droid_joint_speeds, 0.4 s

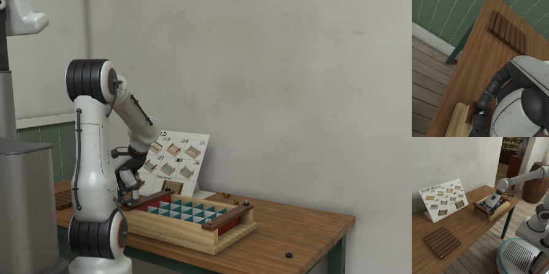R joints -23 -5 124 19 52 -90, 432 258 85, 3 -12 -99, 21 97 -11, 4, tips 24 49 155, 26 83 156, 9 64 89, -14 61 79, -31 60 72. Torso joints 400. Base. Camera -652 -774 558, 83 54 -16, 54 -84 -2

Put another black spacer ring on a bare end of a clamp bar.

[0.00, 0.00, 0.00, 0.00, 0.00, 0.00, 0.95, -0.004, -0.031, 0.008, -0.003, 0.025, 0.008, 0.000, 0.000, 0.000, 0.000, 0.000, 0.000, 0.000, 0.000, 0.000, 0.000, 0.000, 0.000, 0.000]
